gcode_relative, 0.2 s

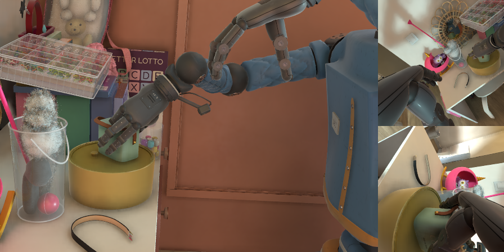R 688 48 132, 53 -35 -77, 51 86 -3, 96, tips 17 -11 123, 29 102 125, 6 105 125, -13 40 66. L 460 297 356, 0 0 -100, -100 0 0, 96, tips 17 13 122, 29 -106 123, 6 -107 125, -18 -107 121. Camera 601 1053 515, -6 -94 -33, -100 4 7

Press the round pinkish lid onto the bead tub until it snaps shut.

T1 G91 G1 X-4.4 Y5.0 Z14.2
